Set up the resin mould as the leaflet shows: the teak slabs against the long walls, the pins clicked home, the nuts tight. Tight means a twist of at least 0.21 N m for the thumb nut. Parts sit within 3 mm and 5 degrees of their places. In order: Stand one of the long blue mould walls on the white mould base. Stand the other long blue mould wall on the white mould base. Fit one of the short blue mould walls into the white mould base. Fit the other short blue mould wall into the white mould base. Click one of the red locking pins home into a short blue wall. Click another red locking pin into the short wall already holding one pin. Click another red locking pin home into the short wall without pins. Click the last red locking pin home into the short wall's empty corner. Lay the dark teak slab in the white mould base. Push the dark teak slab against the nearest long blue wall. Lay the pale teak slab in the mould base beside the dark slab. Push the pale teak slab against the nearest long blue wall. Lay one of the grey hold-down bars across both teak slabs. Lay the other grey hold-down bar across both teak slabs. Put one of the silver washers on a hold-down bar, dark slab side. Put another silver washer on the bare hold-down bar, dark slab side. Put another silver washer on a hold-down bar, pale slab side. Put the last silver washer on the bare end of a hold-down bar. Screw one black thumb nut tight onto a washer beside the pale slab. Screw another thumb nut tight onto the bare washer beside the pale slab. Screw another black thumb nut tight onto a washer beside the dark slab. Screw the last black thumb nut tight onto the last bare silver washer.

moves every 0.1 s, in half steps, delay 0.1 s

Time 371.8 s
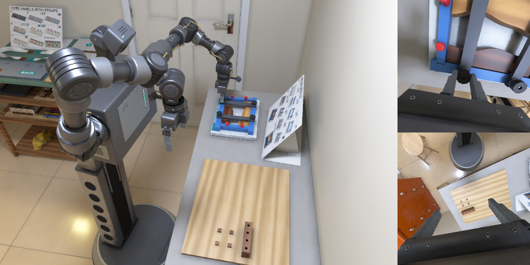C542 R480697463500600500533500594110e425610426 L530800652500600500460500408029e481698667

L500498500500576500500
L500498500500546500500
L497498500500524500500
hold
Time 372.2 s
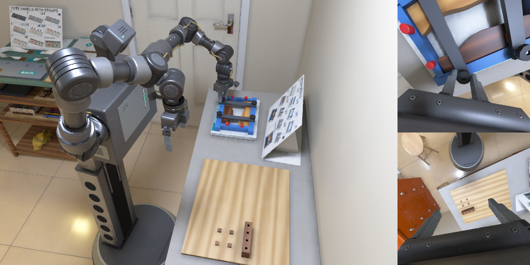C542 R480697463500600500533500594110e425610426 L531800652500600500423500436031e481698667

hold
L500498500500502500510
L500498500500502500509
hold
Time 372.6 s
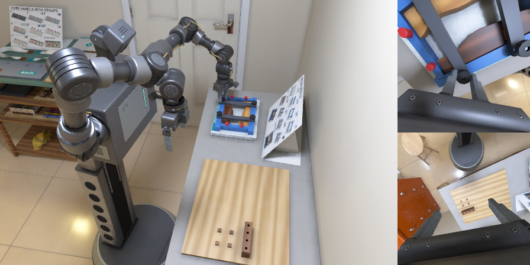C542 R480697463500600500533500594110e425610426 L531800652500600500422500437034e481698667

hold
L498498499
L498488499
L498476499
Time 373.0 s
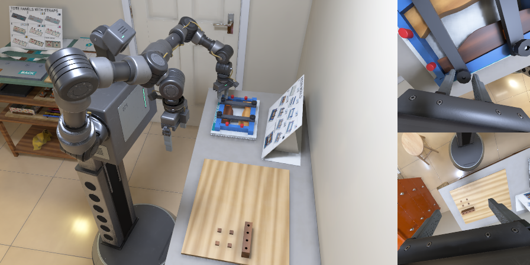C542 R480697463500600500533500594110e425610426 L530799652500600500422500438040e481697667

L495454496
L491434492500500500540
L476418482500500500540
L458412469500500500540
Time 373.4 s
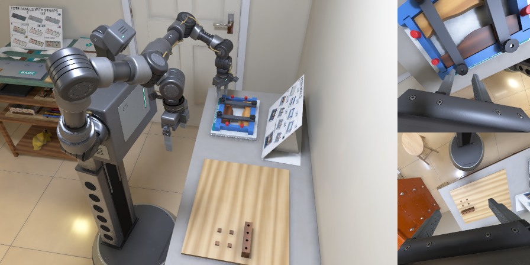C542 R480697463500600500533500594110e425610426 L528787650500600500422500438048e477688668

L448414462500500500540
L449422461499500502540
L463446470499500502534
L478472483
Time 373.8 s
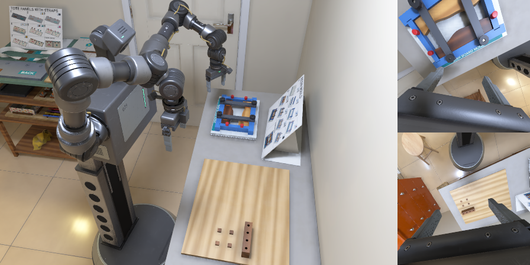C542 R480697463500600500533500594110e425610426 L518771643501600501422501438105e470675668

L492490493
L498498499
hold
hold
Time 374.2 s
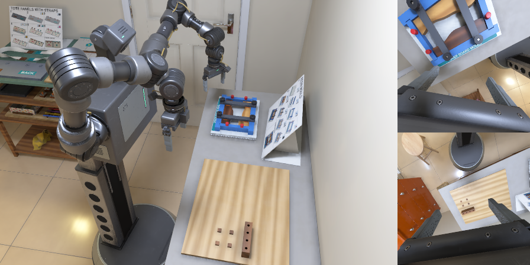C542 R480697463500600500533500594110e425610426 L518770642500600500422500438110e469674668

hold
hold
hold
hold
